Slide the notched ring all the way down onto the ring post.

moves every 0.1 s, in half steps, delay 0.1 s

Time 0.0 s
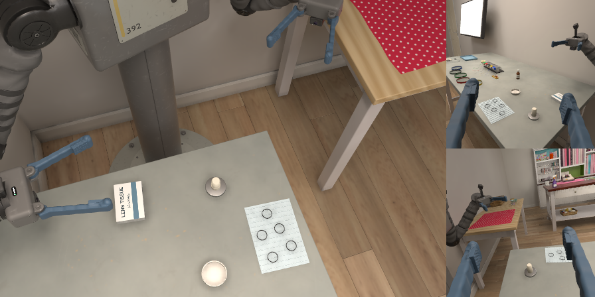C562 R451692341592507538538501408124e367738378 L551697418457507410411513544124e528749513

hold
L503504490502498500500
L508510472508496500500
L515518447514490499500
L525528421522486499500
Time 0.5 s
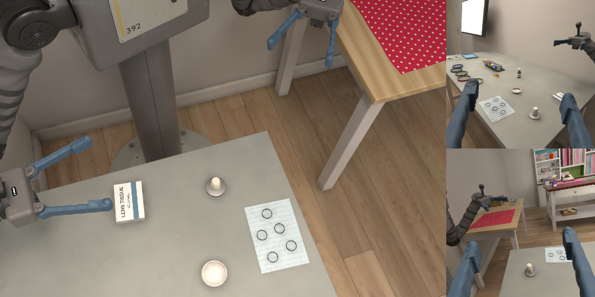C562 R451692341592507538538501408124e367738378 L551698416458509410410511543124e529749513

L532536400528480498500e567496456
L537542386532478498500e578492442
L535546380534476498500e582488433
L533550378536476498500e584484427
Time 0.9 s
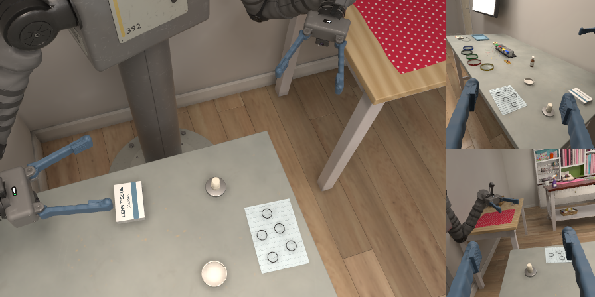C562 R451692341592507538538501408124e367738378 L557705398467524409406506535124e540748506

L527554377536474498500e579480419
L519560379536474498500e571478410
L509566380536474496500e566476408
L499572384536474498500e571464414
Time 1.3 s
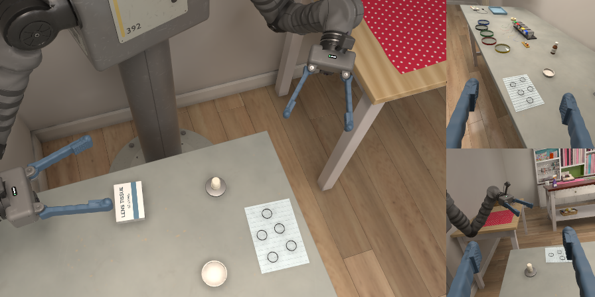C562 R451692341592507538538501408124e367738378 L561714377480544412402500522124e554745493

L488576391536474498500e577452420
L480578401534476498500e579442425
L469578408532478498500e596416430
L465576416528480498500e610386428
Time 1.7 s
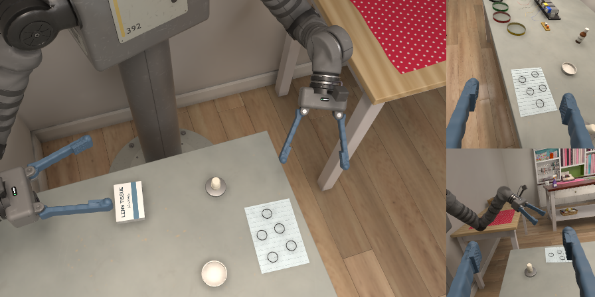C562 R451692341592507538538501408124e367738378 L559727358492562422400497508124e567738479

L462578424528482498500e611364416
L460584426528480500500e584364393
L460590426530480500500e546382372
L460586426530480500500e508416366
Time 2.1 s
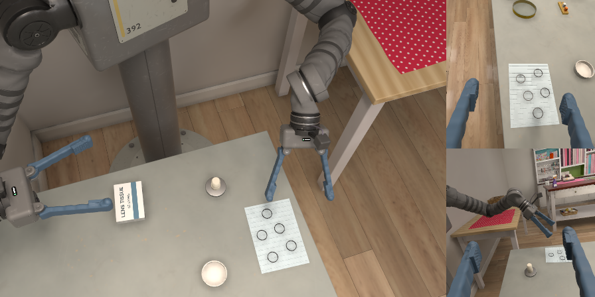C562 R451692341592507538538501408124e367738378 L552741344501574433400498496124e584717464

L462578432528482498500e479446375
L467560446522486499500e472464398
L474542460516490499500e476470426
L487522479e488478459
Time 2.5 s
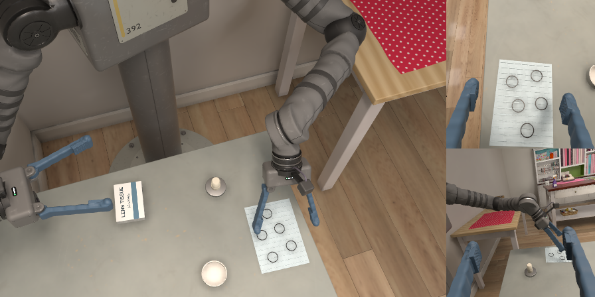C562 R451692341592507538538501408124e367738378 L546754333508584446401500485124e584706442

L493510490
hold
hold
hold
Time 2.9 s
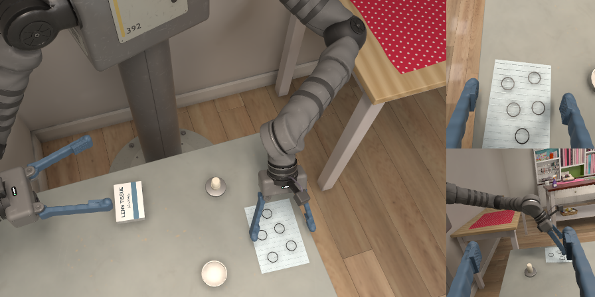C562 R451692341592507538538501408124e367738378 L545756331509585448401500484124e582703436

R510508495498496502500 L502508508502498500460
R523518489494490506500 L503516514504496500460e506494504
R541532478489482509500 L505520518504494500460e508490504
R556542471485476513500 L505518516504494500460e510486503
R566552466483472515500 L503516516504494500460e508486502
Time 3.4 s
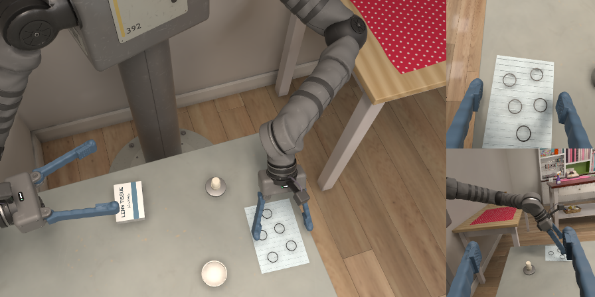C562 R455695340590510543543499410124e367736374 L545758332510586449402500482100e583702437

R574560462479470517500 L503516514504496502460e506488500
R576562460479468517500 L501510510502496502460e506492502
R579564459477468519500 L502504504500498500467
R578564461479468519500
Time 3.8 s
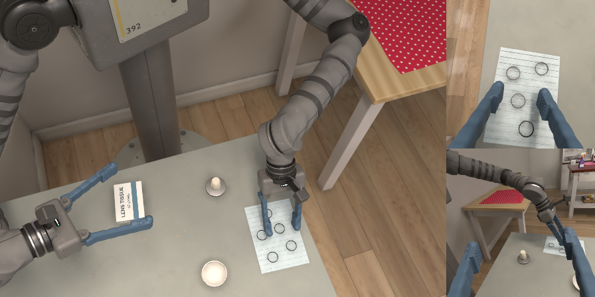C562 R467704334579523557559494420124e371727357 L546761335511587451402500479044e584700437

R578564463477468519500
R582564469477468519500
R582562473477468519500
R583562479477468519500
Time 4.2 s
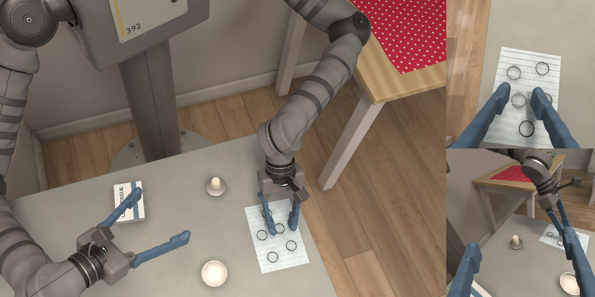C562 R481716328563538568575492435124e385717340 L546761335511586451402500478033e584700437

R583562483477468519500
R585562487477466519500
R585562491477466519500e630448466
R586562495477468519500
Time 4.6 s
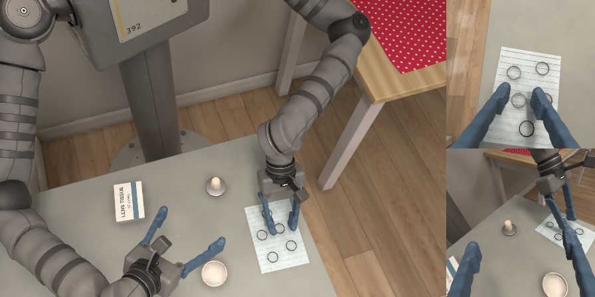C562 R495727325543553573588493453124e404707330 L546761335511586451402500478033e584700437

R588562499477468519500
R588564501475468519500
R588564503475466519500
R582564509477466517500
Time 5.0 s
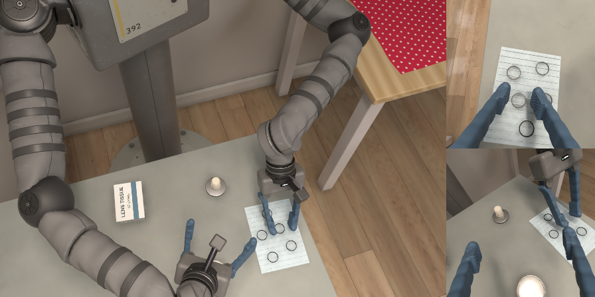C562 R511738325522566572596498472124e429697328 L546761335511587451402500478033e584700437

R573566516479470515500
R560566530483480511500
R550566541
R536556540
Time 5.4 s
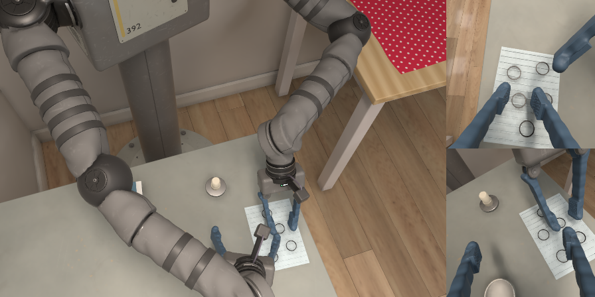C562 R524749328503575566599505490124e456689335 L546761335511587451402500478033e584700437

R524544535
R514532529
R511524523
R505514514
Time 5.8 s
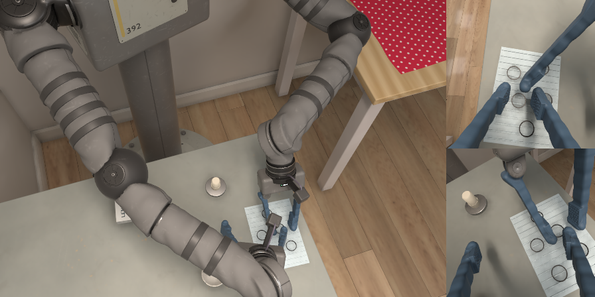C562 R528757334501576565599506492124e460693339 L546761335511586451402500478033e584700437

hold
hold
hold
hold
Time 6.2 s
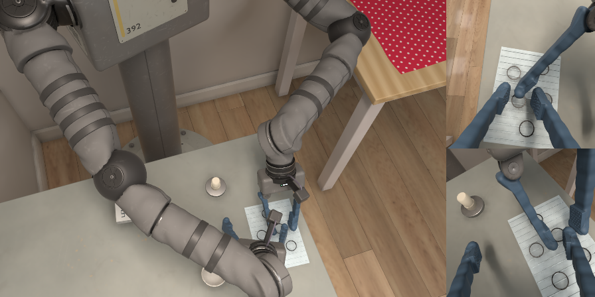C562 R529759336502576564599505491124e459695340 L546761335511586451402500478033e584700437

R502514506500498500500 L500514500e500496498
R501526514 L498526500500500502500e500492496
R503530516 L500530500
R501522512 L500522500
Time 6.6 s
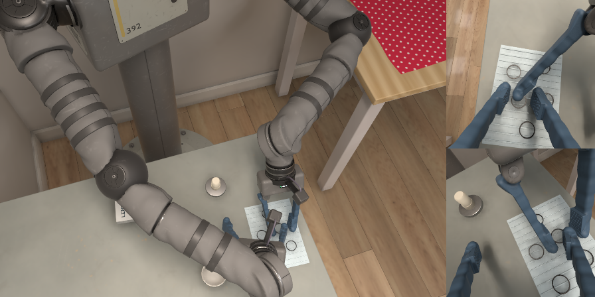C562 R529762337501576564600505492124e460696340 L546763335511587451402500478033e584700437

R500514506 L500514500
R500510504 L500512500
R500508502
hold
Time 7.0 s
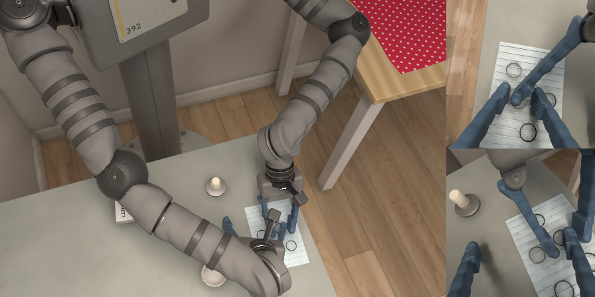C562 R529764339501576564600505492124e460698341 L546766335510587451402499478033e584700437

R500504500
R500504500
hold
R500504500
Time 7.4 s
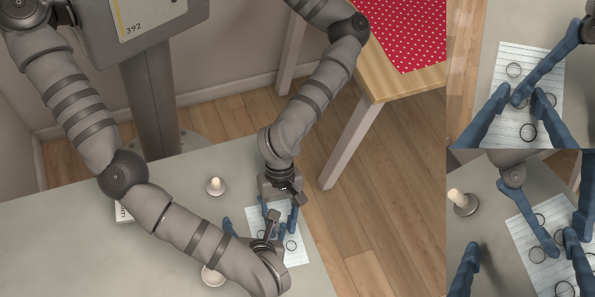C562 R529765339501576565600505492124e460698341 L546766335510586451402499478033e584700437

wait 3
L500504502
L500504502502500500490
hold
hold
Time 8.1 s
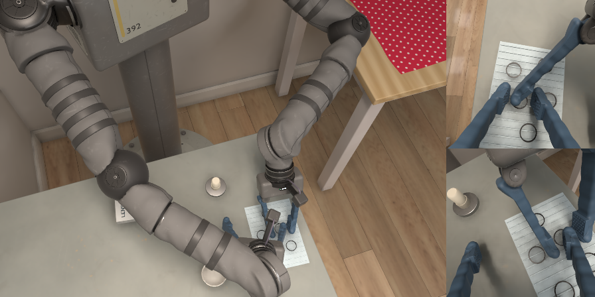C562 R529765339501576565600505492124e460698341 L546766335510586451402500478033e584700437

hold
L500504502500500500494
hold
hold
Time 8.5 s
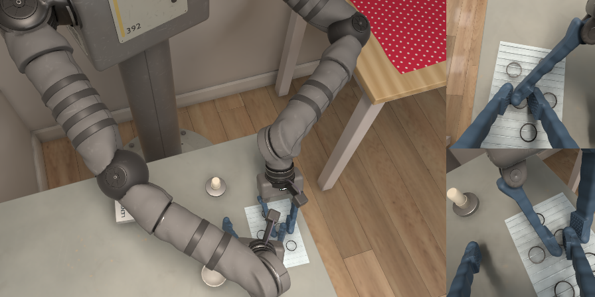C562 R529765339501576564600505492124e460698341 L546766335511587451402500478025e584700437

hold
R500498502
R500496502
R500494502
R498490498
R497476490
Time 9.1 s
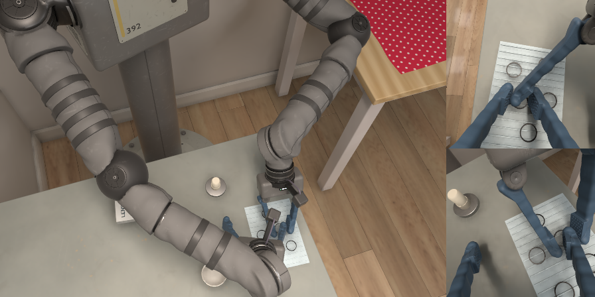C562 R529765339501576564600505492124e460698341 L546766335511587451402500478025e584700437

R491462481
R474446466 L500496502
R451436455e446480461 L500484502
R427428444 L500470500
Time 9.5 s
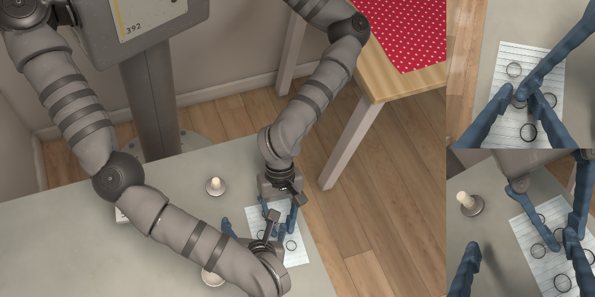C562 R528759336501577564600505492124e458695339 L546766335511587451402500478025e584700437

R413426439 L500460498500500500490
R411428441 L500462498
R417436447 L500468500
R436448458 L500480500
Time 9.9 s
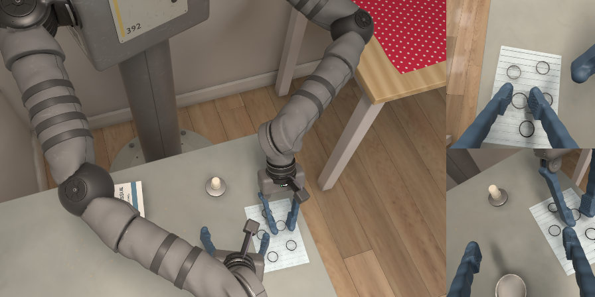C562 R514747326501577564600505492124e444691330 L546761335511587451402500478025e585697436

R454464469 L500490500
R475480482
hold
R496498498
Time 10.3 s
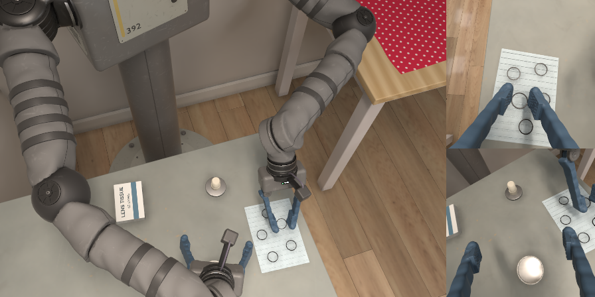C562 R505739319501577564600505492124e436686326 L546758335510587451402500478024e585696436

hold
hold
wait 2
L494496504498504500500
L488492507496510502500
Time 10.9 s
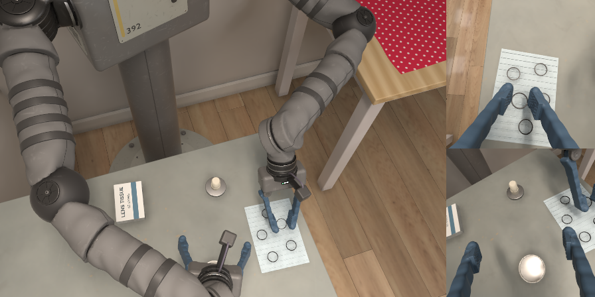C562 R505739319501576564600505492124e436685326 L546758335511587451402500478024e585696436

L477488515494516502500
L469484520492522504500
L460480528490530503500
L454476531490536505500
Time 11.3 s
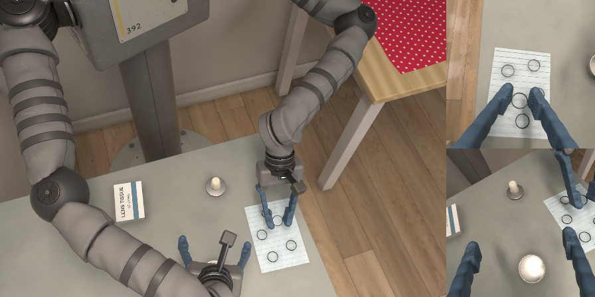C562 R505739319501576564600505492124e436685326 L542756337506585448401498486024e587696439

L450474535488538505500
L448474537488540505500
L448474537488540505500
L448474537486540505500
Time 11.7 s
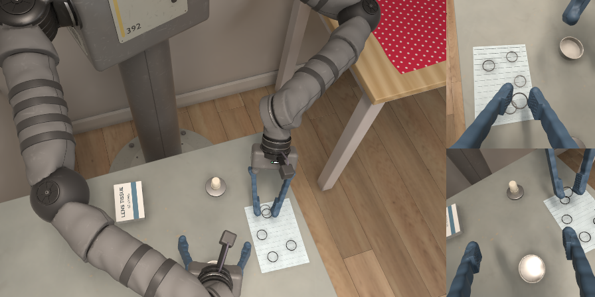C562 R505739319501576565600505492124e436685326 L534752343492581442400496508024e590696447

L444476539486540505500
L443482541486542505500
L443486541488542507500
L442492541488542507500e510496531
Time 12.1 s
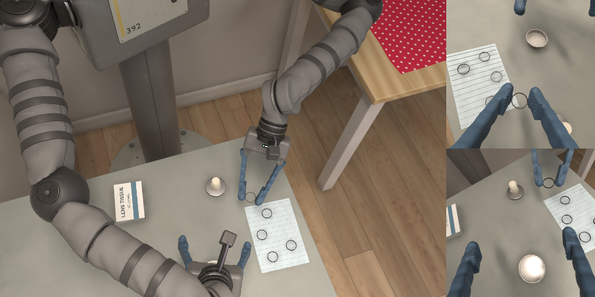C562 R505739319501576565600505492124e436685326 L524748350476576440405496532024e593697454

L441494543488540507500
L441496543488540505500
L443496543488540505500
L445498541488540505500
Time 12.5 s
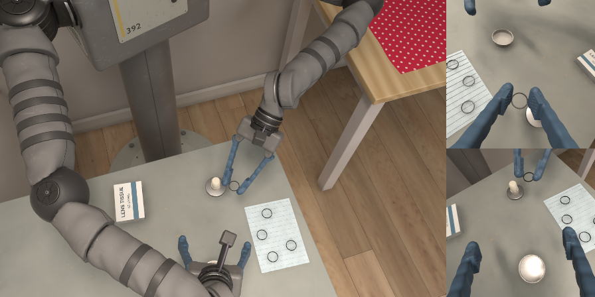C562 R505739319501576565600505492124e436685326 L514746357459570442416496554024e594696459

L454502533488534505500
L466510526490528503500
L477520519494518504500
L485526511
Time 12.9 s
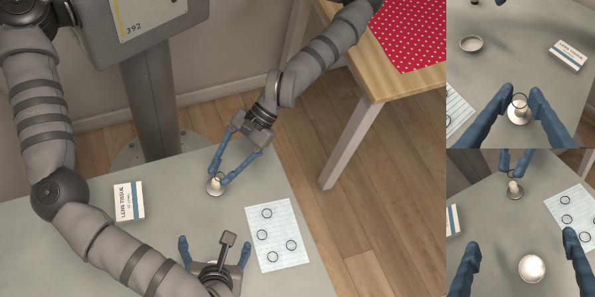C562 R505739319501576564600505492124e436685326 L506747363446565447430499571024e595697461

L492528506
L496526502
hold
hold
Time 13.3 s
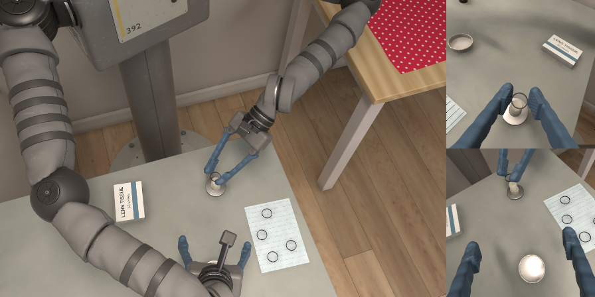C562 R505739319501576564600505492124e436685326 L504751364443564449433499574024e594699462

L502502500500500498500
hold
hold
L500506498
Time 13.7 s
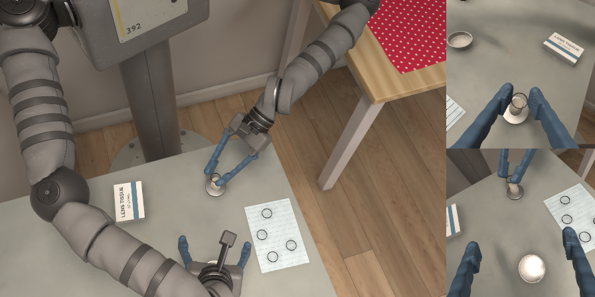C562 R505739319501576564600505492124e436685326 L504752364443564449433499574024e594699462

L502512498
L502518498
L502518500
L500514500
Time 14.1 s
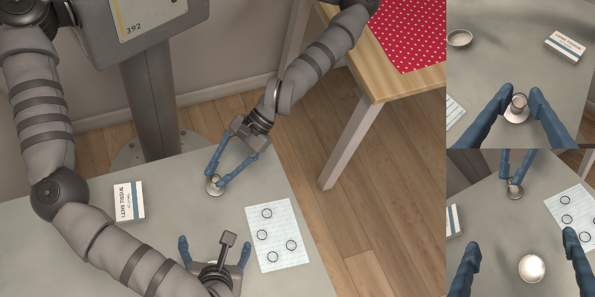C562 R505739319501576564600505492124e436685326 L504754364443565449433499574024e593700461

L500510500
L500506500
L500506500
hold
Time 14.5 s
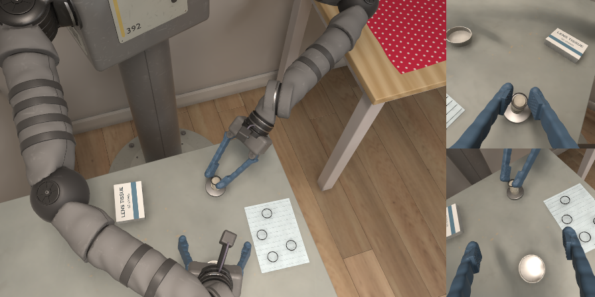C562 R505739319501576564600505492124e436685326 L504756364443564449433499574024e593701462

L500504500
L502504500
hold
L500504500
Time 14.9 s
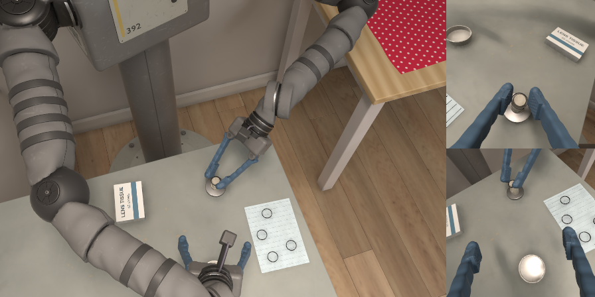C562 R505739319501576564600505492124e436685326 L504757364443564449433499574024e593701462

L500504500e502496496
L500506500
L500506500
L500510500
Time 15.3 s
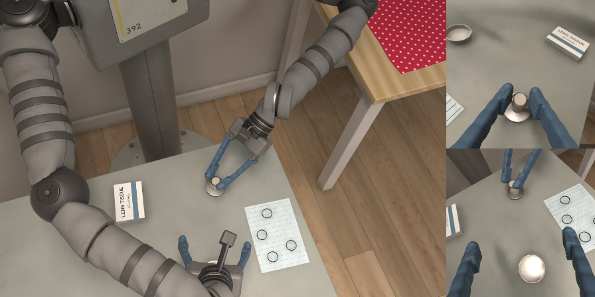C562 R505739319501576564600505492124e436685326 L504757364443564449433499574024e593701461

L500512500
L500512500
L500512500
L500512500
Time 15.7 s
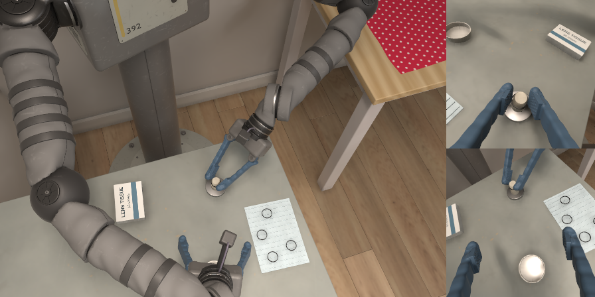C562 R505739319501576564600505492124e436685326 L504759364443564449433499574024e593702461

L500512500
L500510500
L500510500
hold
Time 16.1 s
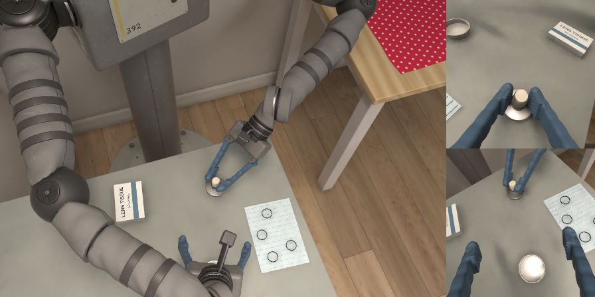C562 R505739319501576564600505492124e436685326 L504761364443564449433499574024e592703462

L500506500
hold
hold
L500502500500500500513
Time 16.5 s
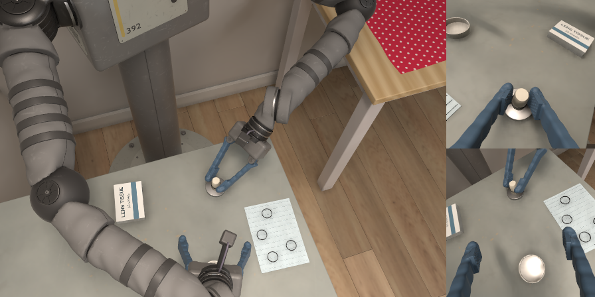C562 R505739319501576564600505492124e436685326 L504762364443564449433500574024e592703462

hold
hold
hold
hold
hold
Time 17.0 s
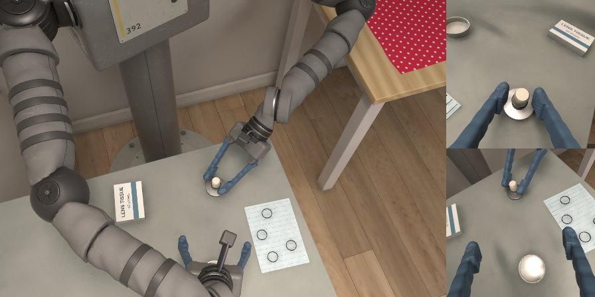C562 R505739319501576564600505492124e436685326 L504762364443564449433500574037e592703462

L500494500
L500484500
L502466502
L504450504
L511436511
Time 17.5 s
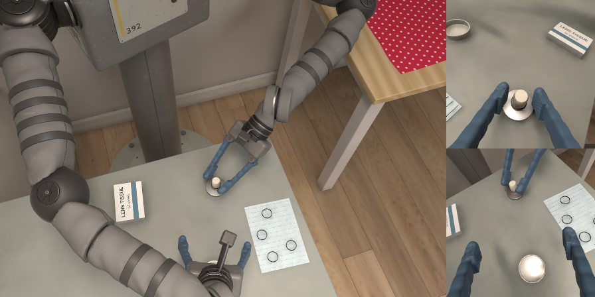C562 R505739319501576564600505492124e436685326 L504760364443564449433500574037e592702462

L523426519
L530426528
L534434530
L530450528
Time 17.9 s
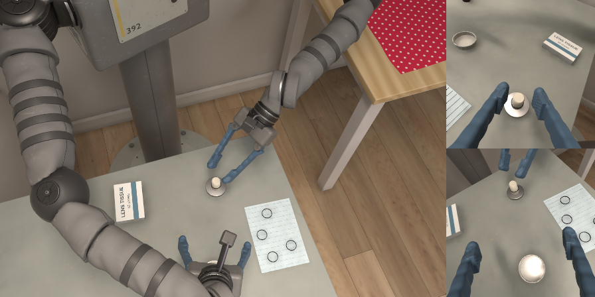C562 R505739319501576565600505492124e436685326 L508748367444564448432500574037e596696466

L525462521e514464529
L515474515
hold
L502496504
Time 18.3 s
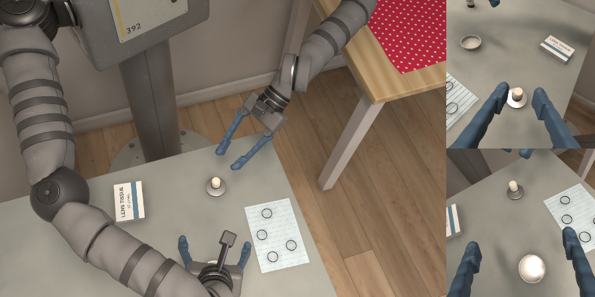C562 R505739319501576565600505492124e436685326 L512740371444564448432500574037e599689471

hold
hold
hold
hold
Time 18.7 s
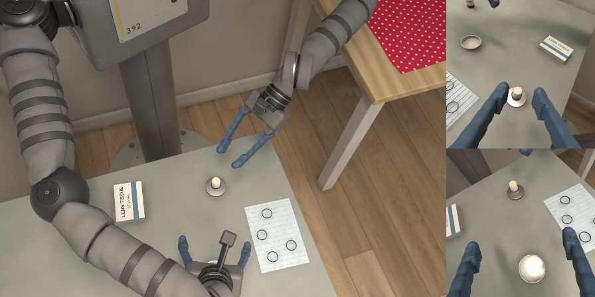C562 R505739319501576564600505492124e436685326 L512740372443564449433500574037e599689472

hold
hold
hold
hold
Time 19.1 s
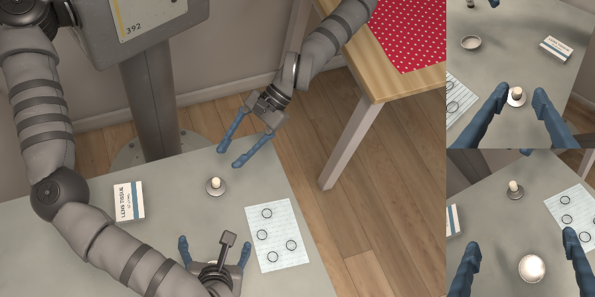C562 R505739319501576564600505492124e436685326 L513740372443564449433500574037e599689472

done
